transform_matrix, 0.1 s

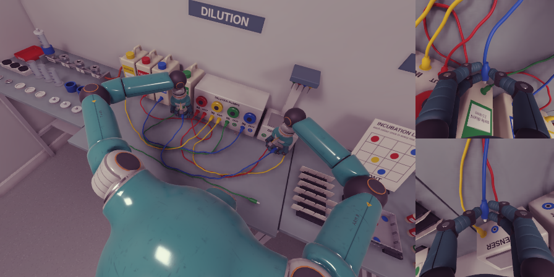R 566 -77 85, 16 3 -99, 33 94 8, 8, tips 0 -13 144, 12 13 146, -12 12 146. L 503 383 89, 19 5 -98, -59 81 -7, 9, tips 0 14 145, 12 -12 147, -12 -11 146. Base. Camera -86 -55 784, 58 28 -76, 52 -85 8
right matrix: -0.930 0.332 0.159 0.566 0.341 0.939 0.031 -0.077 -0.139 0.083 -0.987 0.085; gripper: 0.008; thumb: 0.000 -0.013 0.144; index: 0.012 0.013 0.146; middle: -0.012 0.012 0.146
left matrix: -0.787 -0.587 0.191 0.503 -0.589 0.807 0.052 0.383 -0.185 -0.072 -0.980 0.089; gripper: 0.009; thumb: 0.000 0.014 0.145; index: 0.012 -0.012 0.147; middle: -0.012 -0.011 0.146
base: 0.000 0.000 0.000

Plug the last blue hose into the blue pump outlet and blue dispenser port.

right matrix: -0.967 0.201 0.157 0.572 0.212 0.976 0.052 -0.082 -0.143 0.083 -0.986 0.084; gripper: 0.000; thumb: 0.000 0.017 0.126; index: 0.012 -0.011 0.134; middle: -0.012 -0.013 0.133
left matrix: -0.857 -0.477 0.194 0.518 -0.481 0.876 0.027 0.315 -0.183 -0.070 -0.981 0.087; gripper: 0.000; thumb: 0.000 -0.007 0.134; index: 0.012 0.007 0.138; middle: -0.012 0.006 0.139
